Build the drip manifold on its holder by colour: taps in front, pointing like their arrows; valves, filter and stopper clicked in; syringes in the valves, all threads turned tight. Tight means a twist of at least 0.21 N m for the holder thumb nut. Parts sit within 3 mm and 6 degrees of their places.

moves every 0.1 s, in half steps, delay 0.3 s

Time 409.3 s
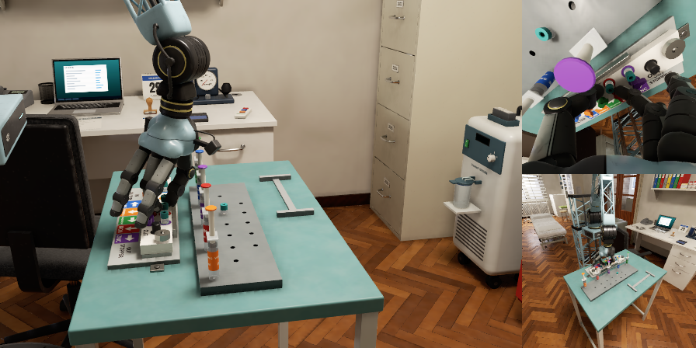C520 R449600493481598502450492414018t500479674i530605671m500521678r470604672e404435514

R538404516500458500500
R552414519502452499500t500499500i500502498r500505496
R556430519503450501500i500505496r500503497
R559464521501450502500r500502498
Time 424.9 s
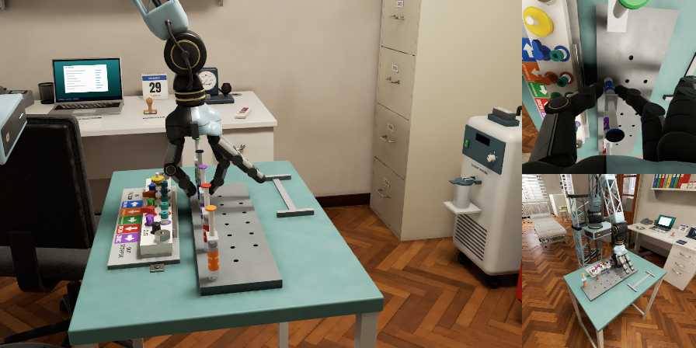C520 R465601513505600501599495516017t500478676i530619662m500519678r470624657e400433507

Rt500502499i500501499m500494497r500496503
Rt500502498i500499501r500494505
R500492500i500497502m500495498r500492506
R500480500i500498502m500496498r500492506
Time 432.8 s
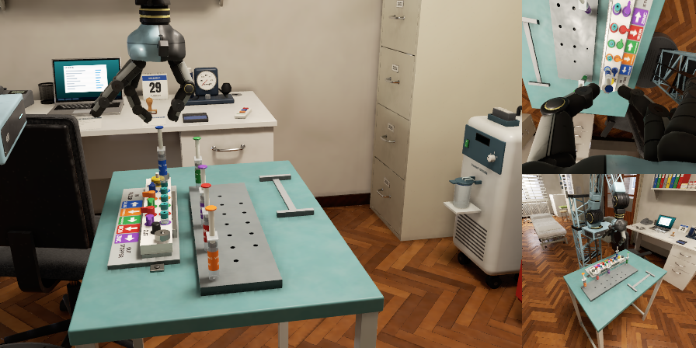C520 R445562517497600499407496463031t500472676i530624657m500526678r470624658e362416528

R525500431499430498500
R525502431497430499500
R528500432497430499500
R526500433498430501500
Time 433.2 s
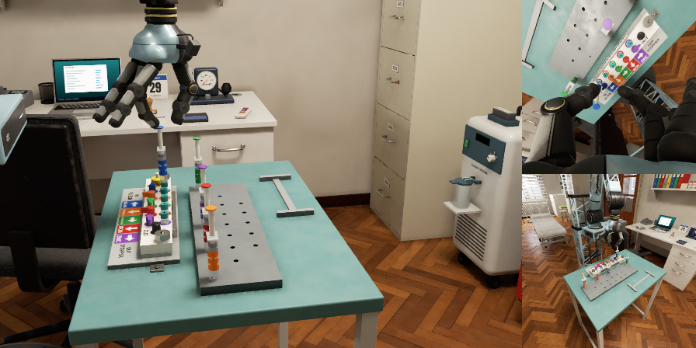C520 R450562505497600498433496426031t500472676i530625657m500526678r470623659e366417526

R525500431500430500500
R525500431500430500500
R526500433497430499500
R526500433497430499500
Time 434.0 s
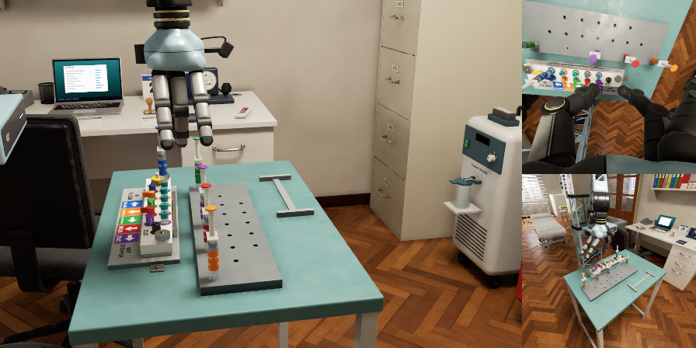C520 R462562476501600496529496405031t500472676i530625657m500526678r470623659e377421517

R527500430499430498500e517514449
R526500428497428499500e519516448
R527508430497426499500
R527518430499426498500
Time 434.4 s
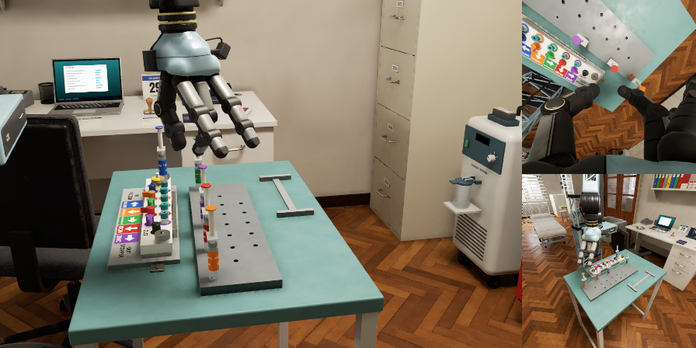C520 R467562462503600497573496432031t500472676i530625657m500526678r470623659e382424508

R526542433499432498500
R524570438499438498500
R517592455500454500500
R511604477500476500500
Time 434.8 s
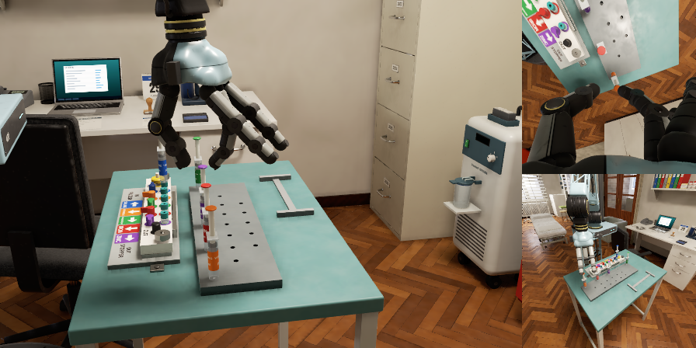C520 R473565446505600499598495479031t500472676i530625657m500526678r470623659e387428496

R504602494499492498500
R500594500
R498570501
R498542501
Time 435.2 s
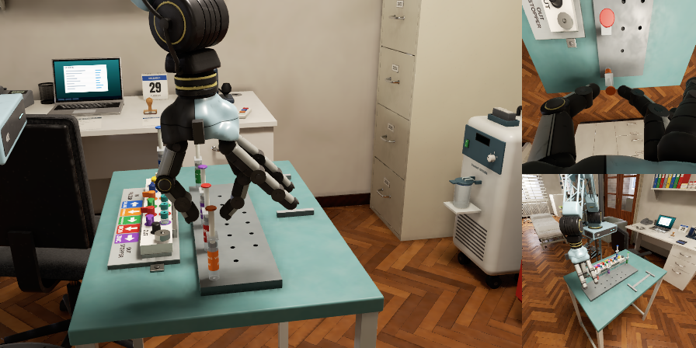C520 R477587439505600501600495507031t500472676i530625657m500526678r470623659e399440481

R499518503
hold
hold
hold
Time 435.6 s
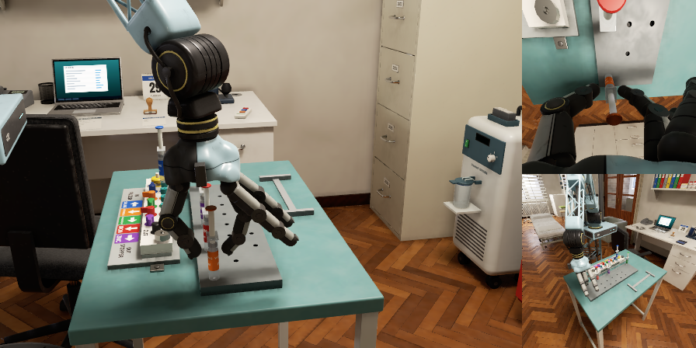C520 R476597439505600501600495507031t500472676i530625657m500526678r470623659e404445478

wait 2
R501504502
R501506504
R501510504
R501514502498498501500
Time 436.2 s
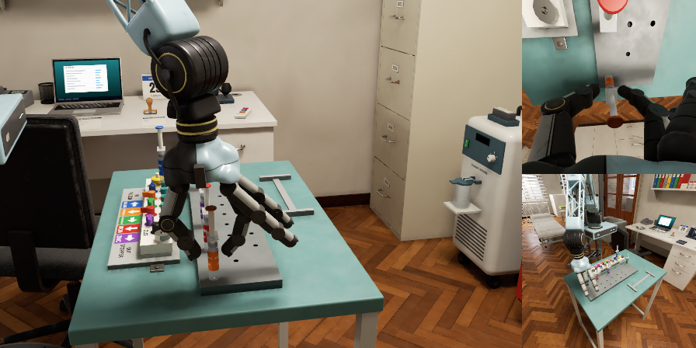C520 R476598439506600501600494507031t500472676i530625657m500526678r470623659e404445478

R501514502
R503510501500500500500t500503500m500498500r500502498
Rt500506500m500495500
R500500500m500495500
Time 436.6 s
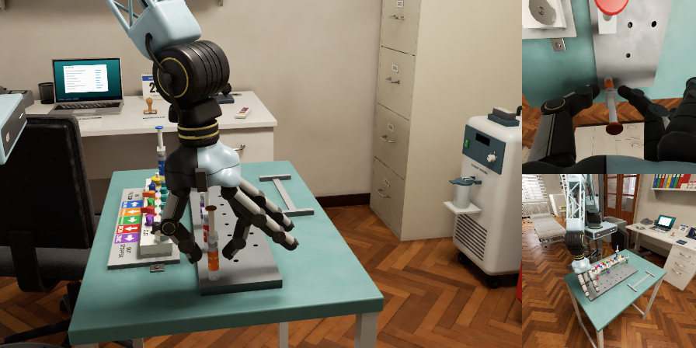C520 R477600439505600500600495508031t500472676i530625657m500526678r470623659e405446478

Rt500506500m500494500
Rt500506500m500494500
R500500500t500506500m500494500
Rt500506500m500494500
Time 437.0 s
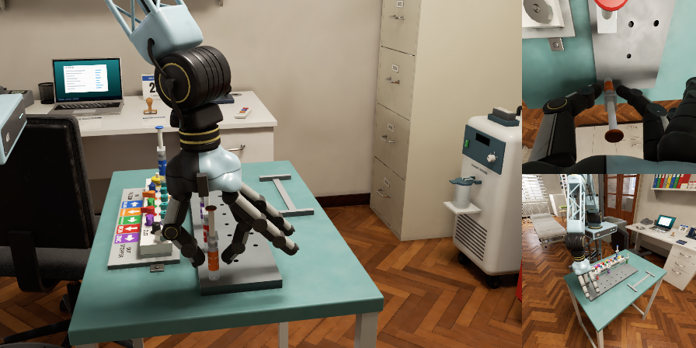C520 R477601439505600500600495507023t500476676i530625657m500522678r470622659e406447478

Rt500502499m500497499
Rt500503498i500494505m500494497r500499500
R500492500i500493506r500497503
R498476501t500505498i500492506m500492497r500496503
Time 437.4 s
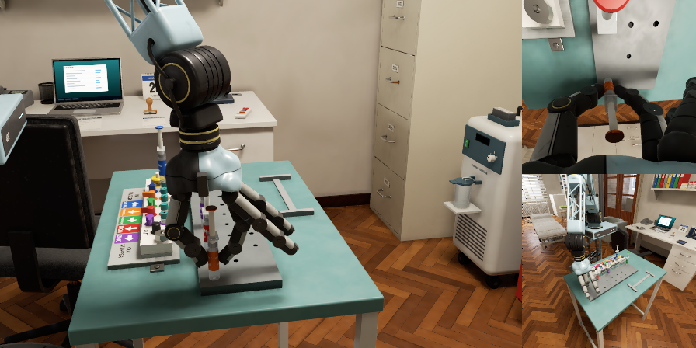C520 R477601439505600500600495508013t500481677i530625657m500518679r470622659e406446478

R498444505500494500500i500492506m500493498r500498502
R494416513500486500500i500492506
R487398528500466500500r500496503
R480396544500444500500i500495504r500497502
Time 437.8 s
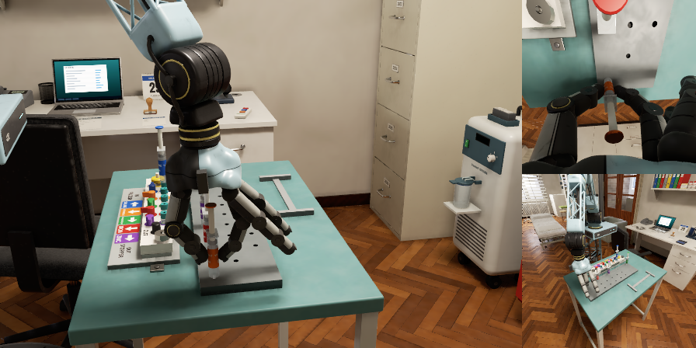C520 R477599439505600500600495508013t500481676i530618662m500517678r470618663e405445478

R476404556500430500500
R473418564501422502500r500498501
R471448566501420502500i500499500r500497502
R471476566501418502500i500501499r500496502
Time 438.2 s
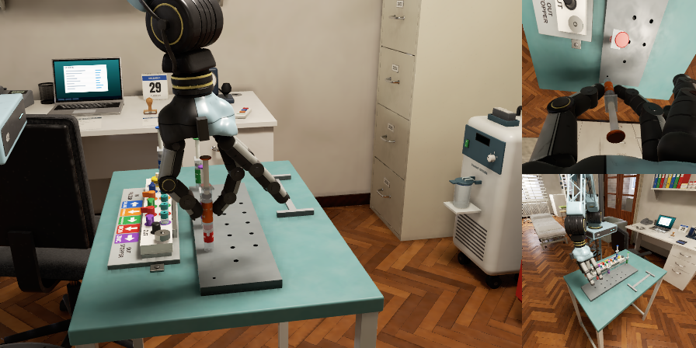C520 R474579445506600501595494531013t500481676i530611668m500517678r470614666e393435484

R473496566501418502500i500500499r500496502
R473500566501420502500
R471500566501420502500
R471500566501420502500
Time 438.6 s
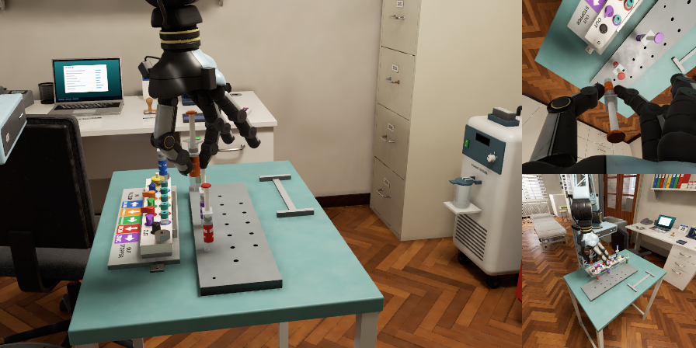C520 R469567459504600504562495578013t500481676i530608669m500517678r470611668e381428488

R471500566501420502500
R471500566503420501500
R471500566502420499500
R471500566500422500500
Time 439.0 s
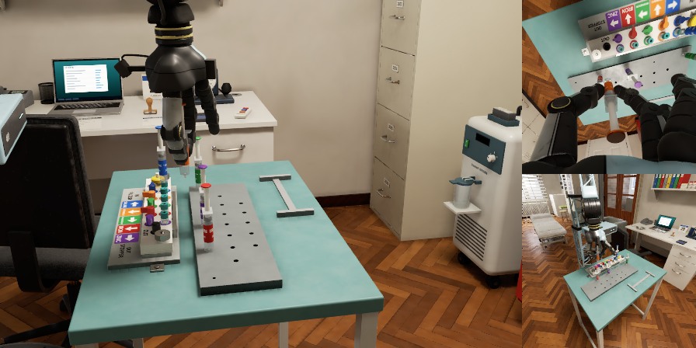C520 R463567473500600505507495600013t500481676i530608669m500517678r470608669e376425491

R471500566500420500500e481494507
R474500567501420502500
R471502564501420502500
R471508566501420502500
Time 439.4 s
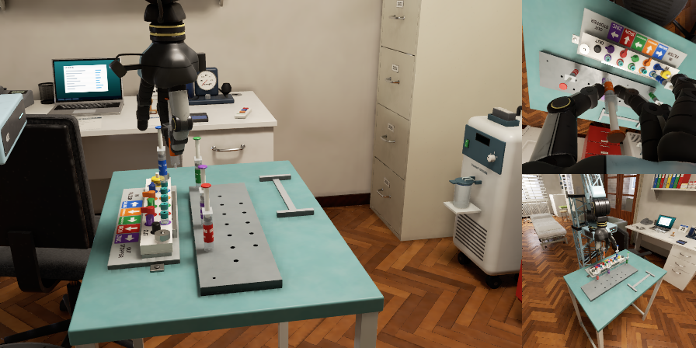C520 R456568486498600504450495587013t500481676i530608669m500517678r470608669e371423494

R471528566500422500500
R473550564502424499500
R477568553503436501500
R482572539501452502500e552528461
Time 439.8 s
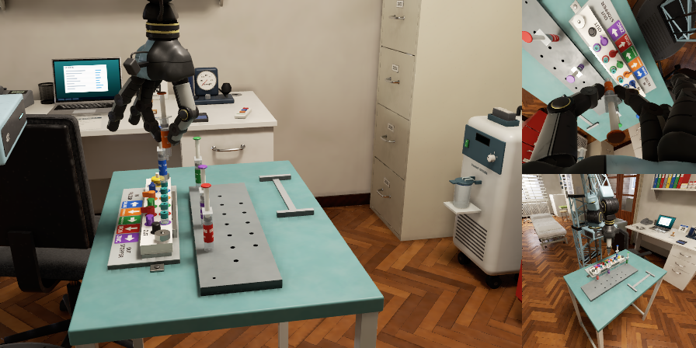C520 R450568501495600502410495543013t500481676i530608669m500517678r470608669e368421496

R489554523500472500500e541526461
R496530508e521516471
R498510501
hold
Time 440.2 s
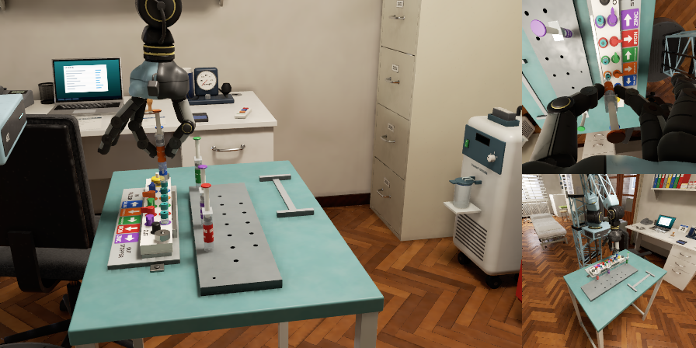C520 R445581512494600499400494497013t500481676i530608669m500517678r470608669e376425491

R500500500
hold
hold
hold
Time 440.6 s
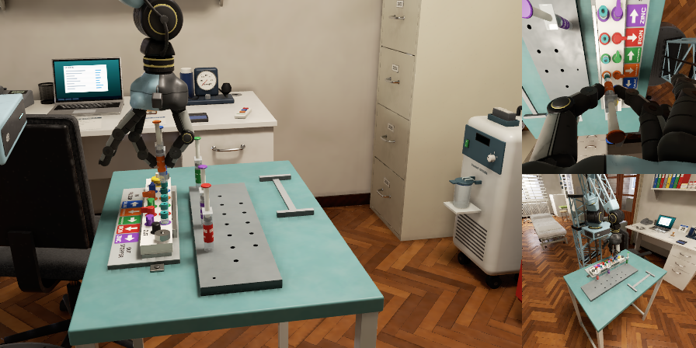C520 R445585513494600499400494492013t500481676i530608669m500517678r470608669e379427488

R501502502t500507498i500499501m500488496r500499501
R501506504499504503500t500511497i500496503m500483494r500495503
R501508504500504504500t500511496i500494504m500483493r500493504
R501510502i500492505r500492505
R500512500i500492504r500492504
R501512502i500493503r500493503
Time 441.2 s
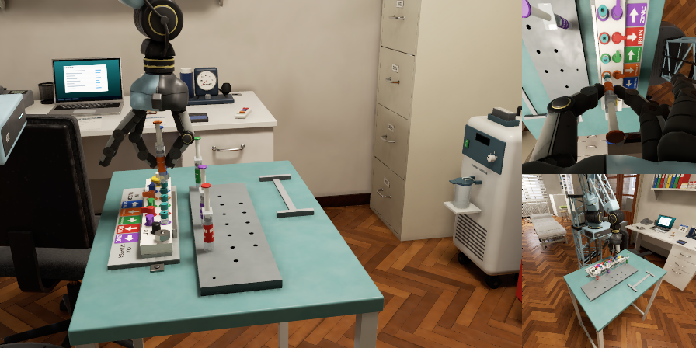C520 R445586513493600499400493494011t500482676i530606670m500516678r470606670e381428487

R499510503
R499510503i500497501r500498501
R500510500
R500510500
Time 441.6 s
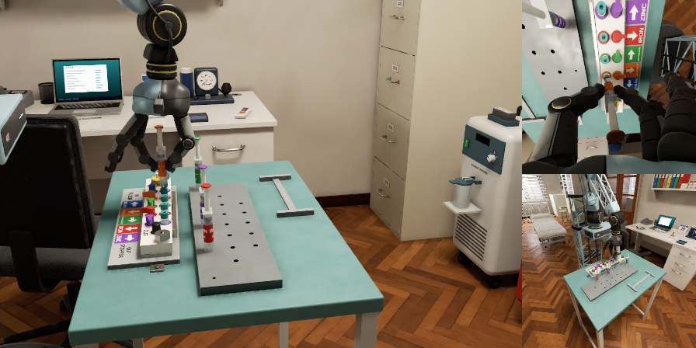C520 R445588514492600499400492494011t500482676i530597675m500516678r470596675e383429487

R500510500
R500510500
R500510500
R499510498500502500500
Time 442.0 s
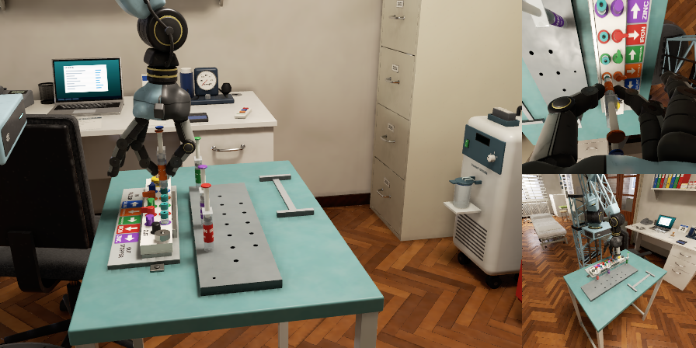C520 R445590514492600499400492494011t500482676i530595676m500516678r470595676e384430486

R500500500500500500500
hold
hold
hold
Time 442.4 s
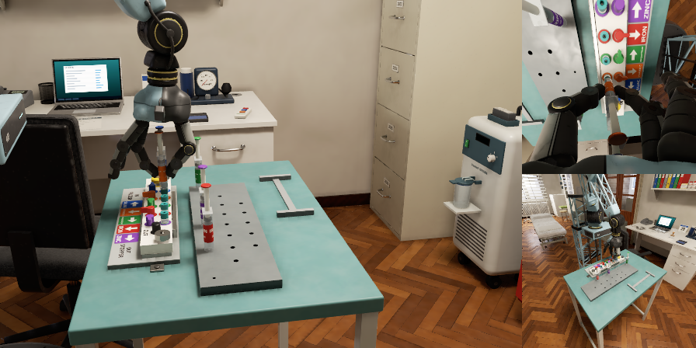C520 R445591514493600499400493495011t500483675i530595676m500517678r470595676e386431486

hold
hold
R499502498500502500500
hold
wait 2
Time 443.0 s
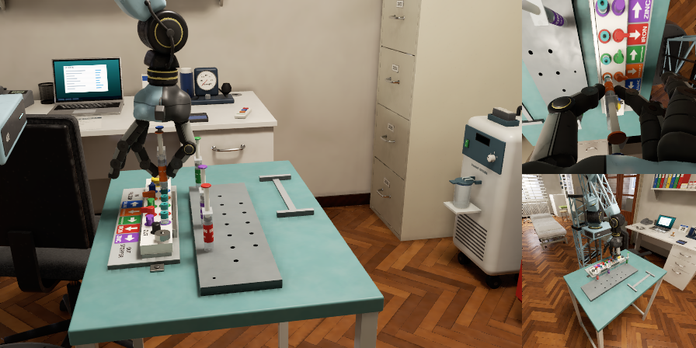C520 R445591514493600499400493494011t500482676i530595676m500517678r470595676e385430486

Rt500507498m500487496
Rt500502500m500495499
Rt500499500m500501500
R499502498
Rt500499500
Rm500501500
Rt500497500i500502499m500503500r500502499
Rt500492500i500511495m500507500r500511494
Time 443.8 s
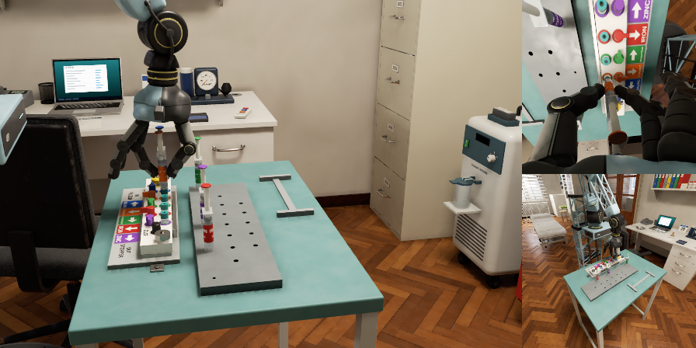C520 R445591514493600499400493495015t500481676i530595676m500519678r470595676e385431486

Rt500491500i500516491m500507500r500519489
Ri500516490r500520488
Rt500497500i500516489m500502500r500517488
Rr500511492
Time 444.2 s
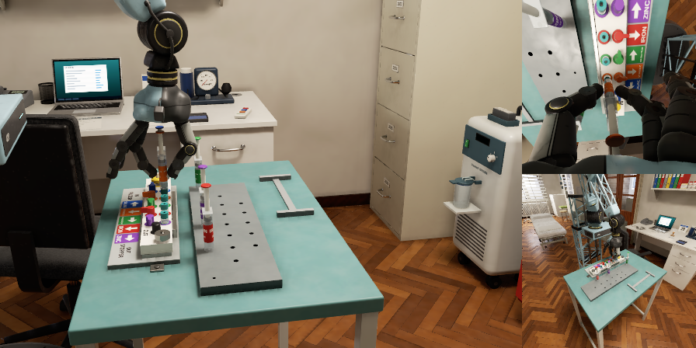C520 R445591513493600499400493495023t500477676i530601673m500523678r470601673e385431486

R500498500i500508494r500507494
R500490500i500506495r500504497
R500476500r500502498
R498446501
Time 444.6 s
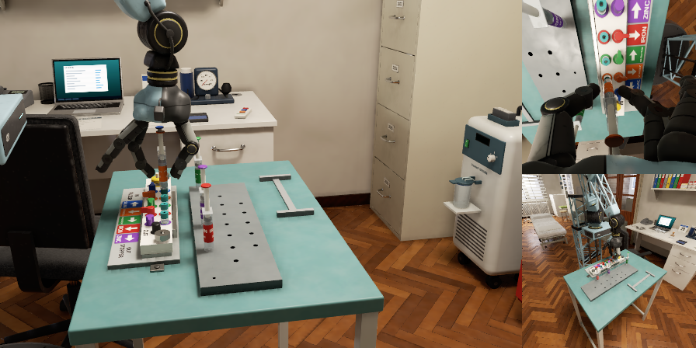C520 R445591513493600499400493495031t500472676i530619661m500526678r470622659e385431486

R498418501i500502499
R500400500r500503497
R501400502501502502500
R504420505501516502500
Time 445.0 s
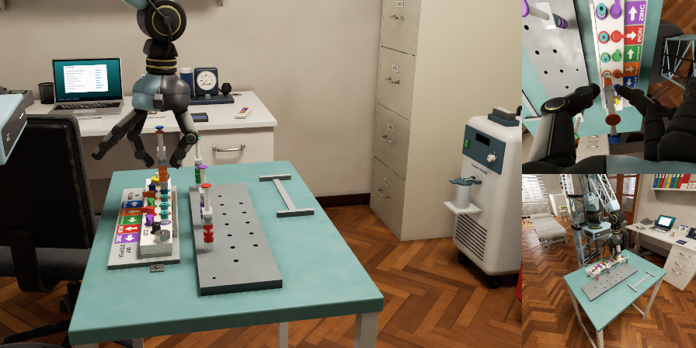C520 R445583513493600499400493495031t500472676i530624657m500526678r470622660e380428488

R506446511503534501500
R512474515502554499500
R513492518500570500500r500504496
R515498522500578500500
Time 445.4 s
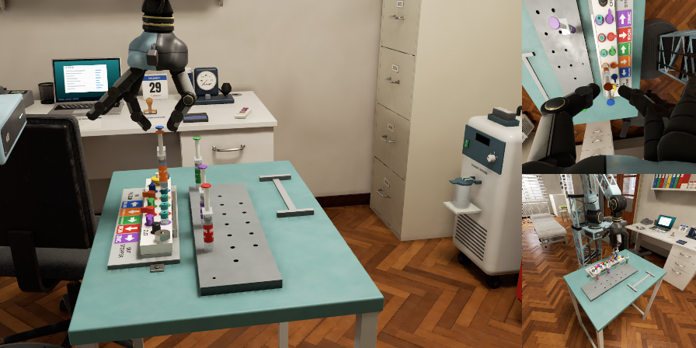C520 R445564515493600500401493507031t500472676i530625657m500526678r470622660e364420498

R515500522500580500500
R515500522500580500500
R515500522500580500500
R515500522500580500500
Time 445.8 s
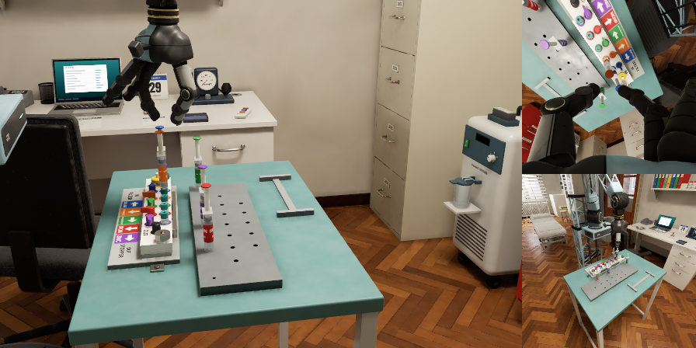C520 R448563518494600503415493552031t500472676i530625657m500526678r470622660e365419501

R513500523502580499500
R515500522500580500500
R515500522500580500500
R515500522500578500500
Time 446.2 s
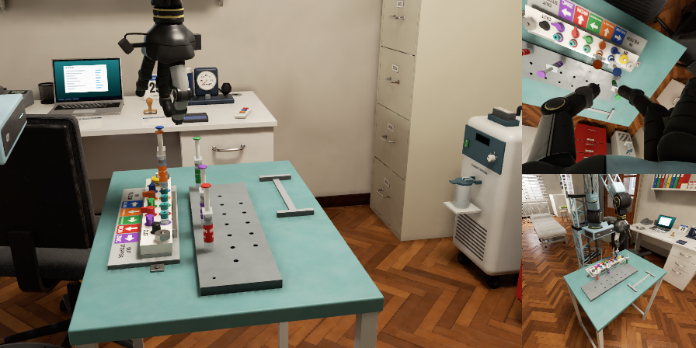C520 R451563523497600506459493591031t500472676i530625657m500526678r470622660e366419505

R512500521500578500500
R512500521500578500500
R513500523500578500500
R512498521500576500500
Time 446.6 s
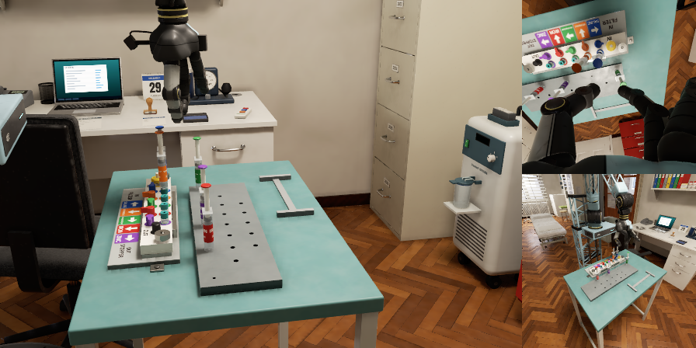C520 R455563528501600506524494597031t500472676i530625657m500526678r470622660e368418510

R512500521500576500500
R512508521500574500500
R512518521498574501500e522506509
R511542519498568501500
